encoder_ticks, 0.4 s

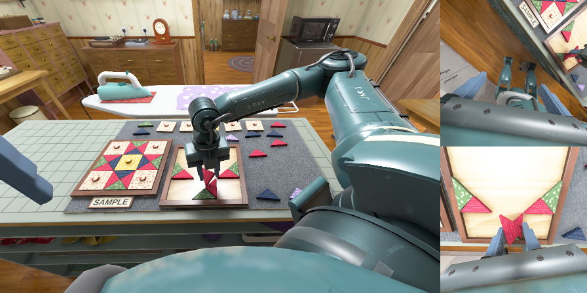R joints 100 53 -108 125 -91 79 91, 364 -195 72, 0 0 -100, -33 -94 0, 36. L joints 146 37 -101 120 -40 90 -101, 269 106 332, 0 0 -100, 0 -100 0, 110. Torso joints 396. Base. Head -35 43. Camera 97 -48 469, 60 -42 -68, -58 -82 0
3183,2652,824,3470,1015,2946,3078,36,3709,2464,904,3414,1594,3071,901,110,396,0,0,2048,1648,2537

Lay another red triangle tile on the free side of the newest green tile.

3150,2511,820,3394,1001,2906,3317,33,3708,2464,904,3416,1594,3069,902,110,397,0,0,2048,1649,2537
